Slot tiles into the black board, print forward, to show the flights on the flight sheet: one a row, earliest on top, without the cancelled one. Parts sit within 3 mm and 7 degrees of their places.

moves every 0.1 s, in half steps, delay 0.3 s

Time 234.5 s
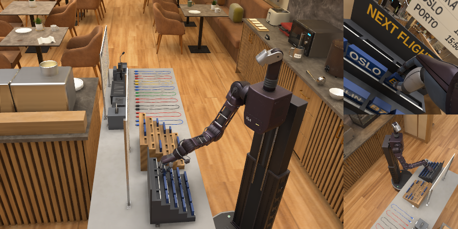C533 R501804573481598495402481489008t512527604i520548606m506548606r492536547l482535543e574776631

Rt500494499i500507499m500508499r500500501l500498502
Rt500498500m500505500r500498505l500499502
Rt500501500i500503500m500503500r500500504l500498505
R502498498r500499503l500500503
Rr500500502l500500502
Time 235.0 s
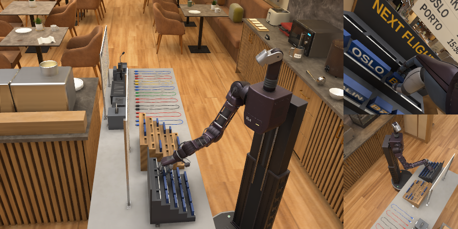C533 R501804573481598498402481489020t512521604i520554605m506554605r492535548l482534544e574776630

Rm499502500l500500501
Rr500500502l500500501
hold
Rr500500502l501500501
R502488500m500502500l501499502
R502466498m500503500l501500501
R502448504l500500501
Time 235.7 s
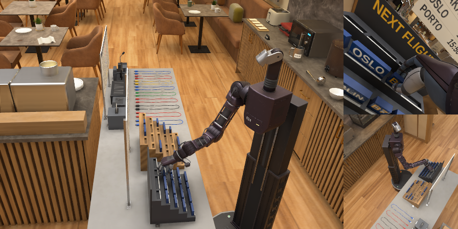C533 R501804573481598498403481489020t512523604i520556606m505555605r492534554l482533548e574776630

R508440517m501500500
R505444544m501498500e501502526
R492454577e506504542
R472462601m500499500
R457466607500500502500
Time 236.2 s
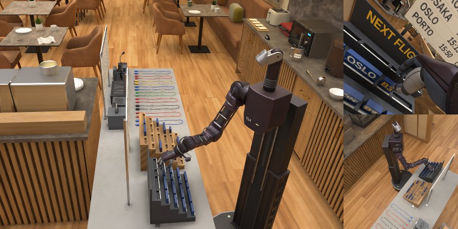C533 R502794576481598497403481489021t512523604i520556606m505557605r492534555l482533550e573776632

R447464608500500504500
R445464606501500506500e472476581
R445464604501500506500e471468588
R445464604499500506500e473464585
R445464604499500506500
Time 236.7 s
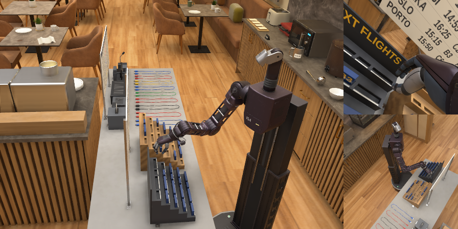C533 R492785601479598497403479489020t512523604i520556606m506556605r492534555l482533550e569773648

R445464606501500506500
R445466604501500506500
R443464607501500506500
R451480608
R463510608
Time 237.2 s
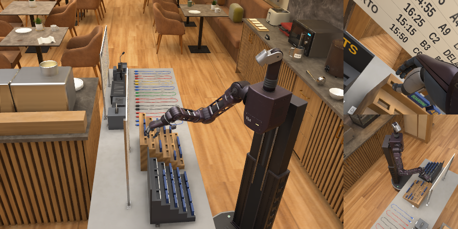C533 R478777627475597497404474488020t512523604i520556606m506556605r492534555l482533550e564764666

R478536593
R491550563
R497552532500500502500
R501548510
R502532500
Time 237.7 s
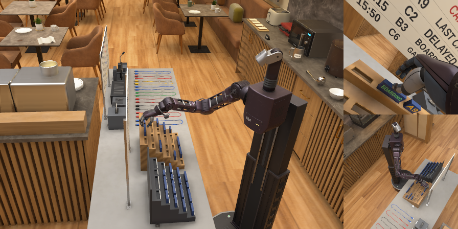C533 R469780650473596497404473488020t512523604i520556606m506556605r492534555l482533550e565758677

R502516496
R502504498
hold
hold
Rt500505500i500494500m500495500
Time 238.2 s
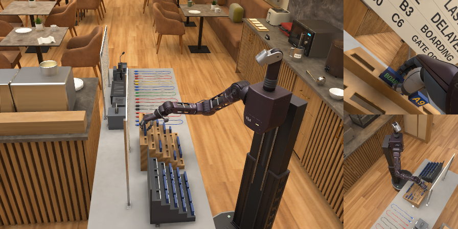C533 R469787651473596497405472488020t512523604i520556606m506556605r492534555l482533550e567760676

hold
Rt500505500i500493500
Rt500505500i500493499m500495500
Rt500499500i500498499m500495500
Rm500495500
Rt501506498i499496499m500500499
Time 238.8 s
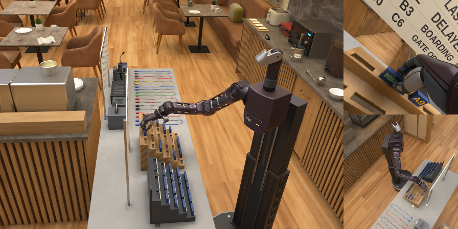C533 R469787651472596497405472488011t512527605i520550606m506551605r492534555l482533550e567760676

Rt501513497i499495499m499499499r500500498l500500498
R502496498t501513496i499494498m499499498l501500498
R502482498t501511497i499494498m500497498r500500498
R504464498m500496498r500500498l501500498
R517446492t501509497r500500498
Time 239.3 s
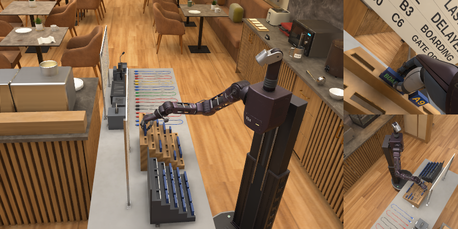C533 R469787651473596497405472488009t512528605i520549606m505549605r492534554l482533549e567760676

R534442482i498493498r500500498l500500498
R555452454
R566470423r500500498l500500498
R564498403498500498500
R555520396496500496500
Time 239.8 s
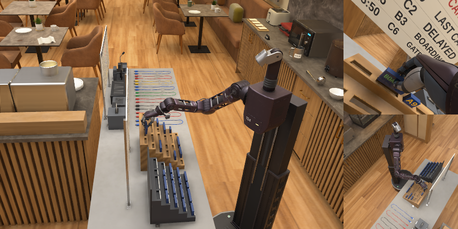C533 R473777649472596497405472488008t512528604i520548606m505549605r492534551l482533546e568759678

R549532396494500497500t502510497m500497499r500501498l500501498
R548534398494500497500
R548534398493500495500
R548534398493500495500
R548534398493500495500r499501499l500501500
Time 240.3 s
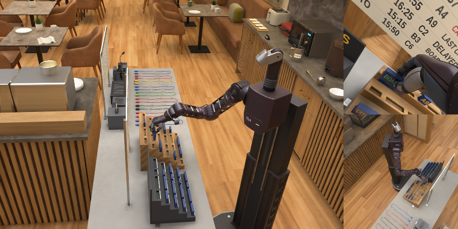C533 R487779627474596494404473489008t512528604i520548606m505549605r492535549l482534544e573769667

R548534400
R540542401496500498500
R530552406
R517556428e515512454
R505550453
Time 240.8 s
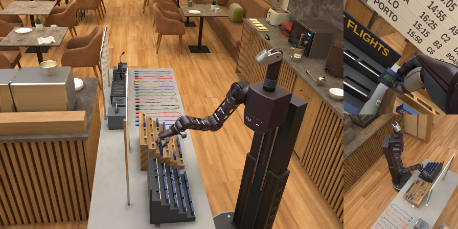C533 R498788603477597490403476491008t512528604i520548606m506549605r491536547l482535543e578776651

R500532478
R501514492500498500500
hold
hold
R502498500
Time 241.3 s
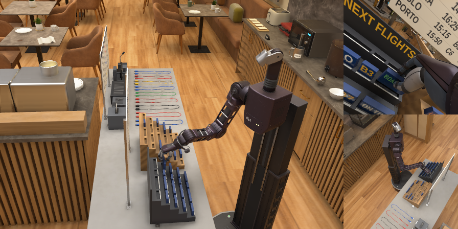C533 R500798591477597489403476491008t512528604i520548606m506549605r491536547l482535543e580778643

hold
hold
R500498502
hold
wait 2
R500504498496506498500
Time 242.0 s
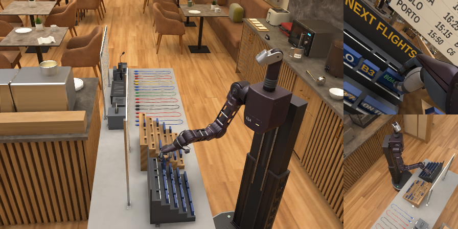C533 R500798591477597489403476490008t512528604i520548606m506549605r491536547l482535543e580778644

R498510500492512497500
R498512500
R500512502
R500510504
R500512504502500502500
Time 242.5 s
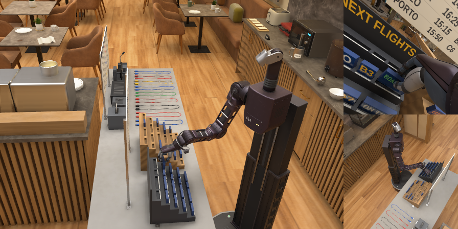C533 R500800591478597486403478496008t512528604i520548606m506549605r491536547l482535543e581779642

R502516498510500501500
R503520490516500502500t502507498i499495498m500498499
R503514490514500503500t500502500i500498500m500499500
Rt500499500i500501500m500501500
Rt500497500i500503500m500503500
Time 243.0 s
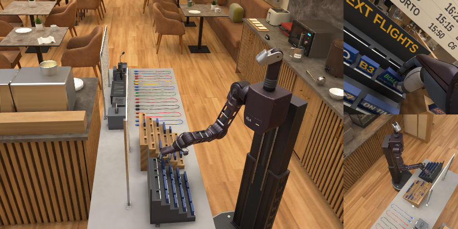C533 R499804591478597492403477495008t512528604i520548606m506549605r491536547l482535543e582779641

Rt500495500i500505500m500505500
Rt500495500i500508500m500505500r500500501l500498502
Rt500498500i500505500r500498505l500499502
Rr500499504l500498505
Rt501501500
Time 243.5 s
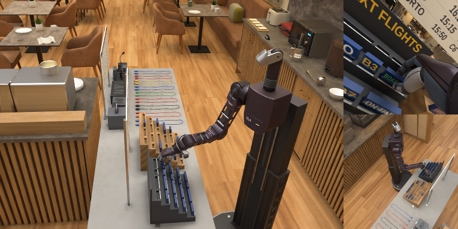C533 R499804591477597495403477494018t512523605i520553606m506554605r491536547l482535543e582779641

R502498498r500500502l500500503
Rl501500501
Rr500500502l501500501
Rr500500502l501500501
Rl500500501
Rl500500501
Rr500500501
R502500498
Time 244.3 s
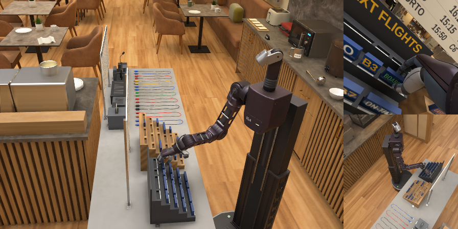C533 R500804591477597494403477494020t513523605i520556606m506555605r491534555l482533550e582779640

hold
hold
R502500498
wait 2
R502476500
R504456502
R509444513
R515448533
R515464567
R508478600
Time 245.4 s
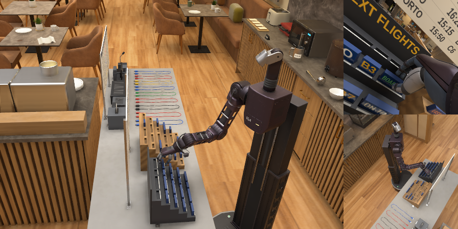C533 R500799591477597494403476494020t513523605i520556606m506555605r491534555l482533550e581779641

R496490617500500502500
R489494620500498504500e513476605
R484496618503498506500e513468603
R484496616503498506500
R482496617
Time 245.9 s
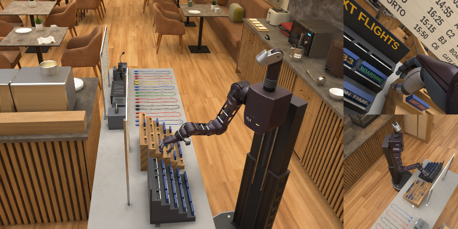C533 R501793611476597494403476494020t513523605i520556606m506555605r491534555l482533550e584776659

R482496619502498504500
R482496619503498506500
R484498618503498506500
R484498618501498506500
R482496619
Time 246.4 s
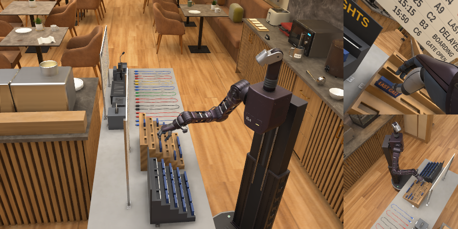C533 R497792639473596495404472492020t513523605i520556606m506555605r491534555l482533550e588766681

R482496619503500506500
R482496619503500506500
R482498617503498506500
R482500617
R480516613
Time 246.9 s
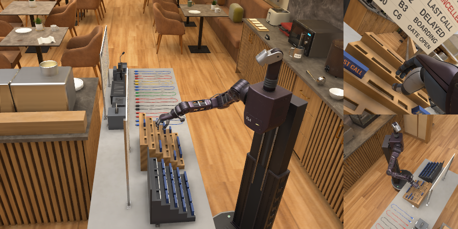C533 R492791668469595495406468490020t513523605i520556606m506555605r491534555l482533550e592753696

R479534605500500502500
R482548580
R489550549502502502500
R496544521
R502536504
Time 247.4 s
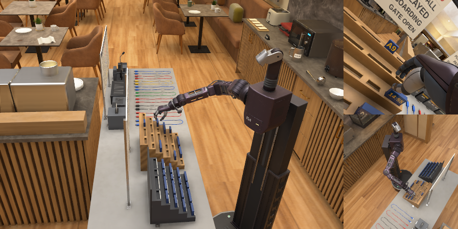C533 R488796695467594495407466489020t513523605i520556606m506555605r491534555l482533550e582731706

R504520498
hold
hold
hold
hold
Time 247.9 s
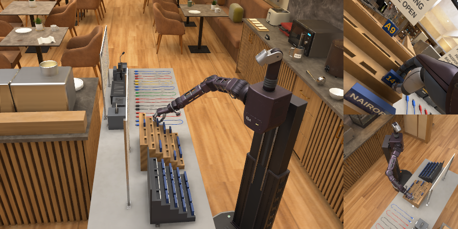C533 R487804700466594496407466489020t513523605i520556606m506555605r491534555l482533550e576730704

hold
R501498492
hold
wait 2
Rt500506500i500493500m500495500
hold
